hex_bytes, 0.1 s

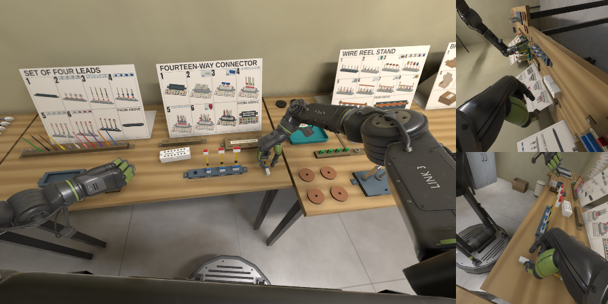R 151 580 381, 5 93 -36, -99 1 -12, 11, tips 15 28 124, 15 65 125, 7 43 74, -10 40 66, -21 39 59. L -327 493 311, -4 49 87, -100 4 -6, 12, tips 15 -28 124, 16 -66 126, 6 -43 74, -10 -41 66, -21 -39 60. Base. Head 3 53. Camera 1421, 0 80 61, 100 0 0

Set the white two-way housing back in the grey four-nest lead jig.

7F97FC80D800800800E208008008008008008008008008008008008008008008007F87F67FC800800800E14800800800800800800800800800800800800800800800800800800800800
